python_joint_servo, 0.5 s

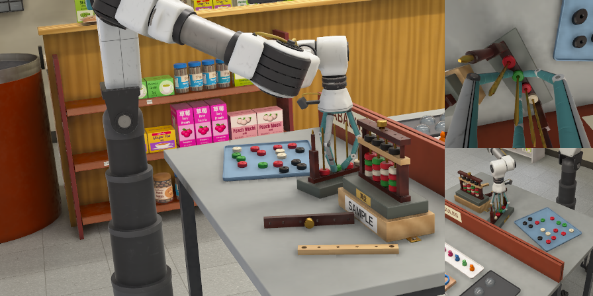R joints 61 40 -82 110 66 -88 21, 521 -133 904, 0 0 -100, 67 74 0, 21, tips 0 -21 198, 15 8 199, -11 6 199. Torso joints 484. Base. Camera -75 -1769 1468, 18 95 -28, 98 -20 -8
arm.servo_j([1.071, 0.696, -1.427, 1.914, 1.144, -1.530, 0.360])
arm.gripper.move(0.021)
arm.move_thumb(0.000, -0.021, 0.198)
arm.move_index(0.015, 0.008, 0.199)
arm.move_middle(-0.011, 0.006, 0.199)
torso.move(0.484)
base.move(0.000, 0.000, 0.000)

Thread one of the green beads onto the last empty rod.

arm.servo_j([1.068, 0.695, -1.429, 1.911, 1.141, -1.526, 0.355])
arm.gripper.move(0.023)
arm.move_thumb(0.000, -0.022, 0.198)
arm.move_index(0.017, 0.009, 0.199)
arm.move_middle(-0.012, 0.007, 0.199)
